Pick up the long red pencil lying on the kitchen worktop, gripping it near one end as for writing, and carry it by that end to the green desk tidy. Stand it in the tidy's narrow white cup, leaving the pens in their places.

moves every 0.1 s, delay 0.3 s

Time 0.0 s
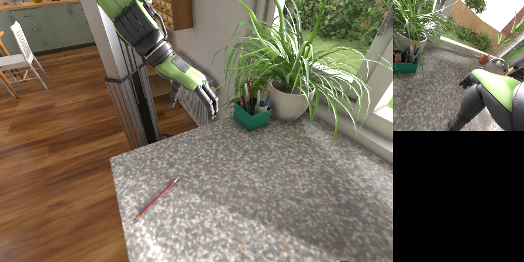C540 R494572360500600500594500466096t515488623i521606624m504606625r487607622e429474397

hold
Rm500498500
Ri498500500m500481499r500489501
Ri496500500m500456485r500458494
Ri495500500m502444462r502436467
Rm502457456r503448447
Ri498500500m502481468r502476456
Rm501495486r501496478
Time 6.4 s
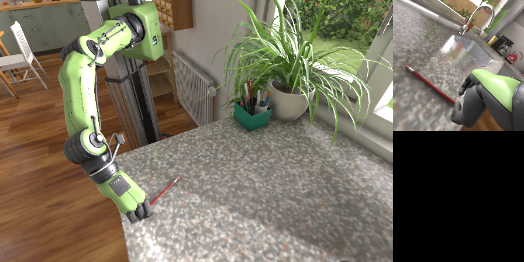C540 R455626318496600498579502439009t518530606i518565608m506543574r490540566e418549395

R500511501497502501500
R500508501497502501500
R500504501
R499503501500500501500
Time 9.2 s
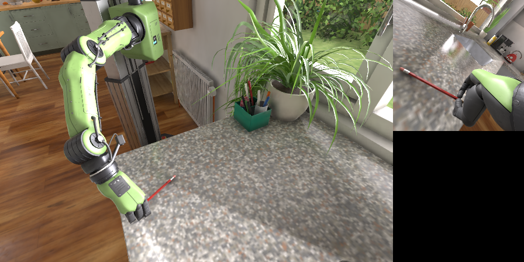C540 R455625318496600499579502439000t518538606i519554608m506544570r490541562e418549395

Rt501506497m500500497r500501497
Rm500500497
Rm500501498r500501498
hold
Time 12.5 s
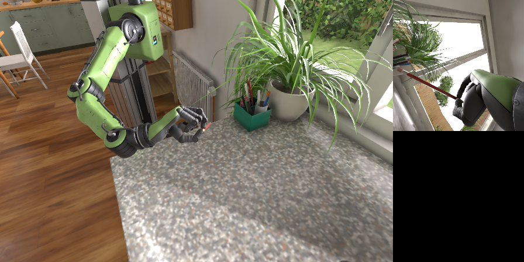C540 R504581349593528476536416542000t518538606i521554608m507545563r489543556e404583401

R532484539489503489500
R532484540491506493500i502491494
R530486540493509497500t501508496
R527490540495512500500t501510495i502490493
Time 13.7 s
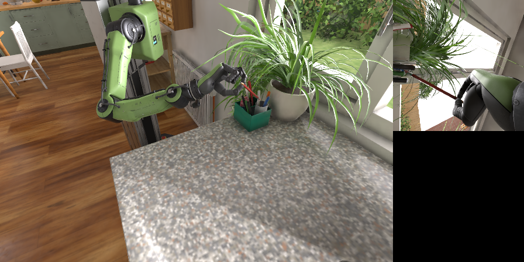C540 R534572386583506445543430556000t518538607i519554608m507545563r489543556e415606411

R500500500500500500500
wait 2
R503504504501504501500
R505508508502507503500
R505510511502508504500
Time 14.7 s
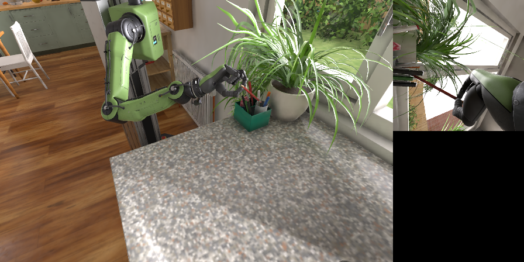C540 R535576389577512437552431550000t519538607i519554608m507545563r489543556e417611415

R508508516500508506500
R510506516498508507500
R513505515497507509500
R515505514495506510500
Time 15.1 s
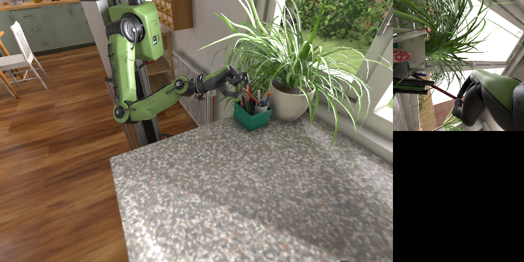C540 R537582394567519428563434541000t519538607i519554608m507545563r489543556e425620424

R516505514493505510500
R514505512492503509500
R511505510492501507500
R507505507493501505500
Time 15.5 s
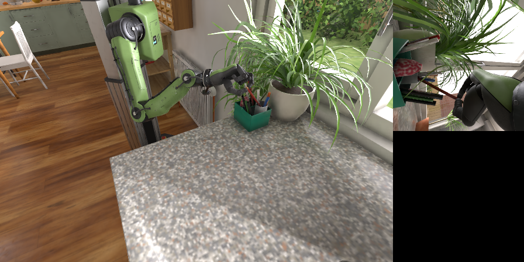C540 R542585400556524421575444536000t519538607i519554608m507545563r489543556e438627437

R505503504494500504500
R502501501
R501499499
hold
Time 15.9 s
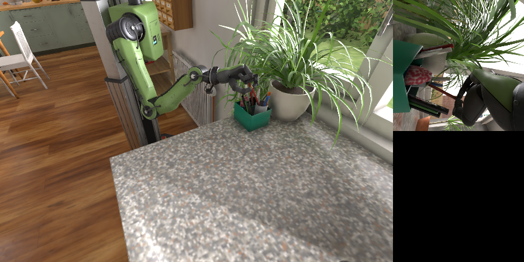C540 R547588405552522418581458540000t519538607i519553608m507545563r489543556e446630446

hold
Rt500509495i502489492
Rt500503499i501496498
Rt500499500i500501500
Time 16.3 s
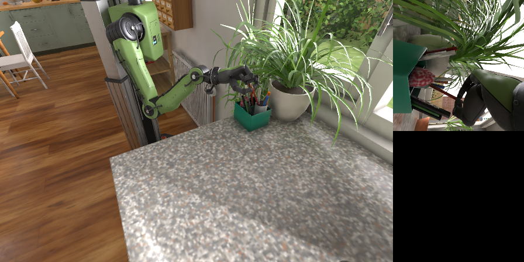C540 R547588406552521417582460541000t519538607i519553608m507545563r489543556e446630447

Rt500498500i499502500
Rt500496500i499504500
Rt500495501i499505500
Rt500496500i499508500m500499505r500498504
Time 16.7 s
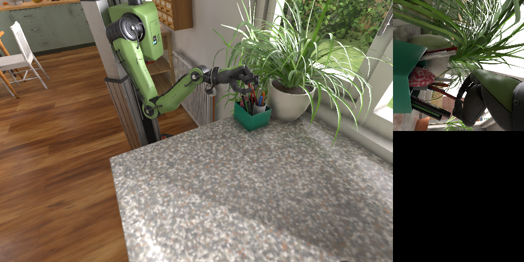C540 R547588406552521417582460541000t518537607i519554608m507545563r489543556e446630447

Ri499508500m500498507r501497506
Ri499507500m500498507r501498507
Rm500500506r500499506
R500496497t499500500m500500505r500500504
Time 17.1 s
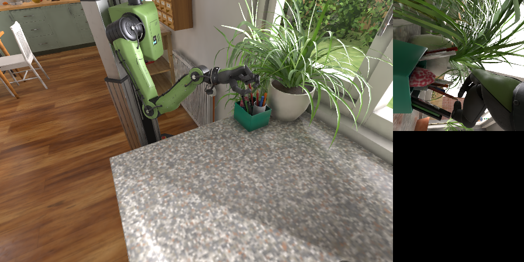C540 R547589406552521417582460542004t518532607i518559608m507545565r489542558e446630447

R496490495499501499500r500500503
R490483492499502499500
R480480485499503499500i500499500
R472480477499504500500i500498500
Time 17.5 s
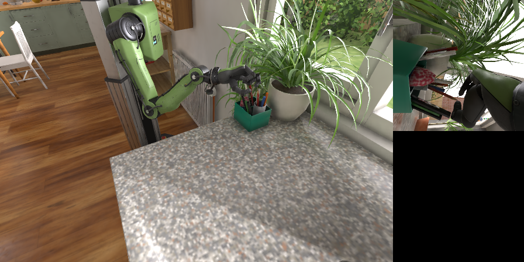C540 R547588406552520417582460542007t518532607i518564608m507543573r490540565e446630447

R469486467498505502500i500497500
R470493460496507505500
R473497455495509508500
R477501454494510510500i500499500
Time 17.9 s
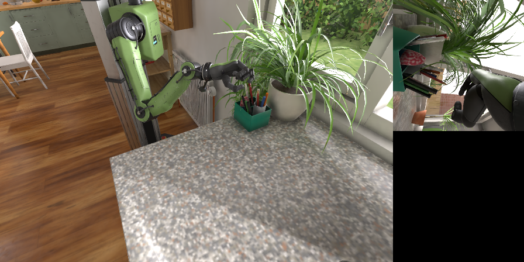C540 R537580399549518414583461539006t517532607i518564608m507543574r490541566e440626437

R479504453493511511500
R479506454493511512500
R478507454493511512500
R478508454493511513500
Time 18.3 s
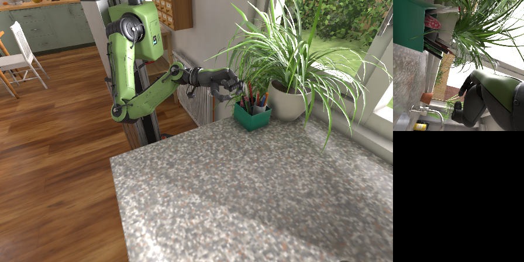C540 R525580379535516408592475530005t517532607i518562608m507543574r490541566e424614418

R477509455493510513500
R476509455494510512500
R475508456494510512500
R474508457494510513500
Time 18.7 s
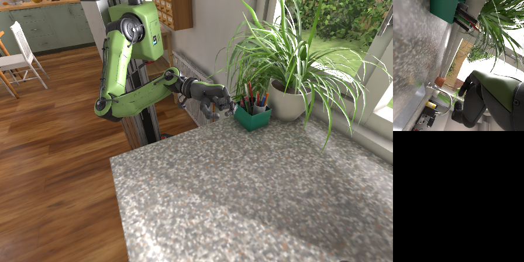C540 R513583359517512402599495516005t517532607i518562608m507543574r490541566e415603410

R474508459495510512500
R475508463495509511500
R479505471496507509500
R485503479497505506500
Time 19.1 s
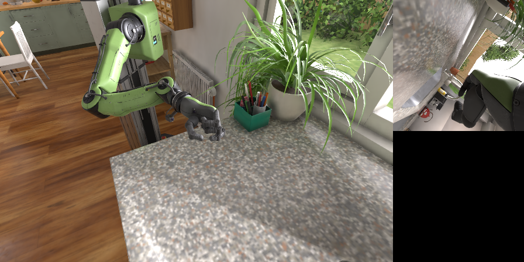C540 R501587340501505400599515501005t517532607i518562608m507543574r490541566e409594405

R492501489
R498500498499501501500
R500500501
R500500501500500500500
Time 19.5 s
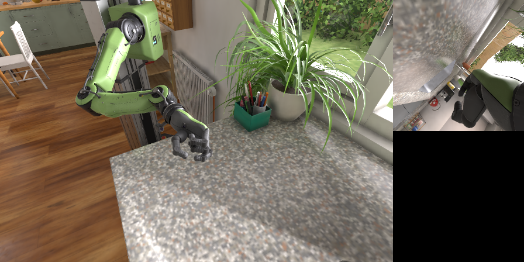C540 R492589328491500400596527492005t517532607i518562608m507543574r490541566e406590403

hold
hold
hold
hold
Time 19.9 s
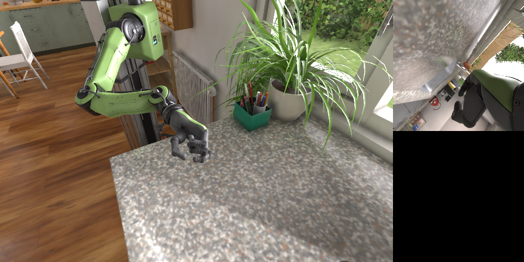C540 R492589328491500400596527491005t517532607i518562608m507543574r490541566e406589403

hold
hold
hold
hold
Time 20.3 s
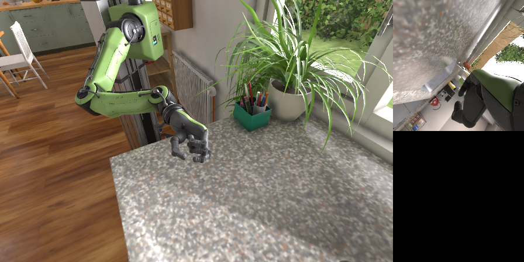C540 R492589328491500400596527491005t517532607i518562608m507543574r490541566e406589403

hold
hold
hold
hold
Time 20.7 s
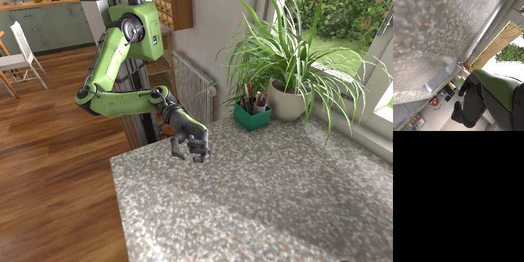C540 R492589328491500400596527491005t517532607i518562608m507543574r490541566e406589403

done
